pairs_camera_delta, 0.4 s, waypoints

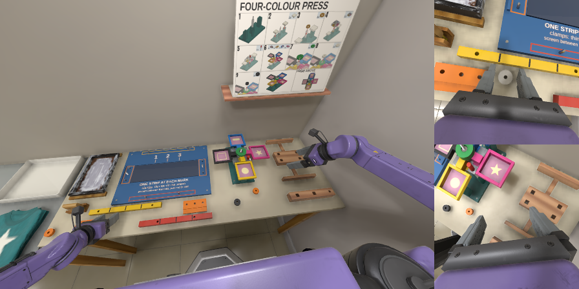R 361 66 666, -39 28 88, 69 -55 48, 94. L -469 319 631, -7 4 100, 99 -8 8, 47. Base. Head -8 49. Camera 1538, 0 -66 -75

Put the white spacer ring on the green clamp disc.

R: position x=+0 y=+0 z=+0 | L: position x=+0 y=+9 z=+9 | base forward=+0 left=+0 turn_left=+0.0
